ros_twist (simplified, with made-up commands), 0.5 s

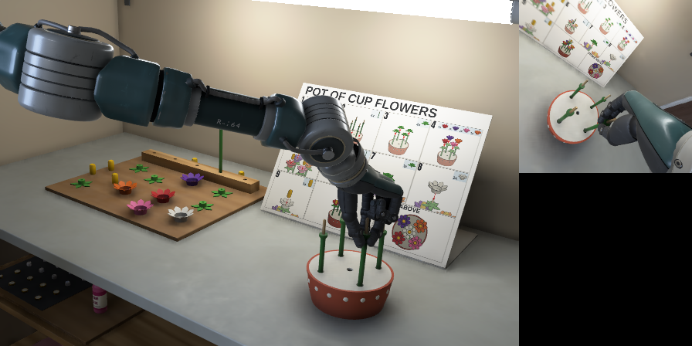R 158 -818 138, 1 -10 -99, 88 -47 6, 0, tips 16 41 123, 23 53 125, 6 54 124, -10 43 56, -22 42 51. Base. Camera -699 -898 543, 90 26 -34, 29 -96 3

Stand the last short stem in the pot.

twist: {linear: {x: -0.001, y: 0.001, z: -0.023}, angular: {x: 0.00, y: 0.00, z: 0.00}}
gripper: {position: 0.000}
thumb: {thumb_x: 0.000, thumb_y: 0.000, thumb_z: 0.000}
index: {index_x: 0.000, index_y: 0.000, index_z: 0.000}
middle: {middle_x: 0.000, middle_y: 0.000, middle_z: 0.000}
ring: {ring_x: 0.000, ring_y: 0.000, ring_z: 0.000}
little: {little_x: 0.000, little_y: 0.000, little_z: 0.000}
cmd_vel: {linear: {x: 0.000, y: 0.000}, angular: {z: 0.000}}
